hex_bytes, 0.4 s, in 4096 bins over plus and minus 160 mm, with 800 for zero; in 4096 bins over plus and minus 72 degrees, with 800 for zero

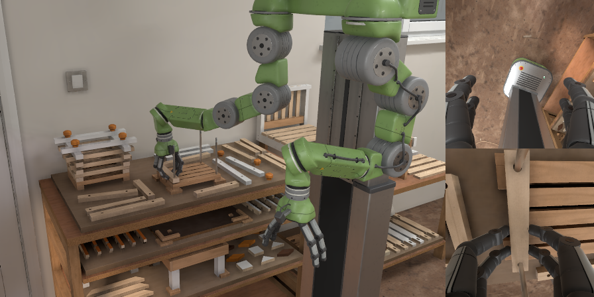R -208 689 1676, 9 99 6, 86 -11 50, 23, tips 18 -20 146, 18 19 146, -18 19 146, -18 -20 146. L 186 618 1003, 0 100 0, -77 0 64, 126, tips 18 74 147, 18 -74 147, -18 -74 147, -18 74 147. Base. Camera 770, 0 33 95, 100 -1 0

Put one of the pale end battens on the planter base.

7FB80283B800800800D0380078A8268008AE8378008B883E800741840800800800800800800000800800800800800800800800800800800800800800800
